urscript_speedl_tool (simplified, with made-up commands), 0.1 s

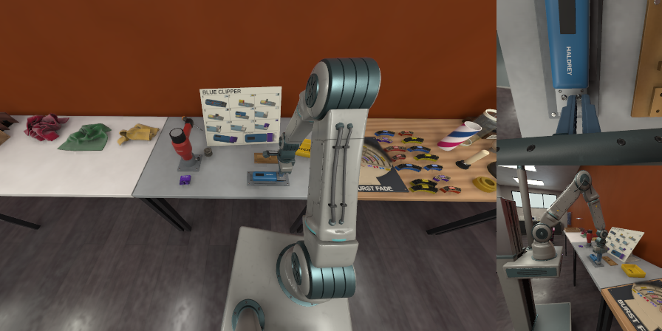R 163 689 457, 0 100 0, -5 0 100, 7. Base. Camera 729, 0 81 59, 100 0 0

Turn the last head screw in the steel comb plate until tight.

speedl(in_tool([-0.001, -0.004, 0.000, 0.01, 0.00, -0.03]), a=5)
rq_move(217)
set_base([0.000, 0.000, 0.00])
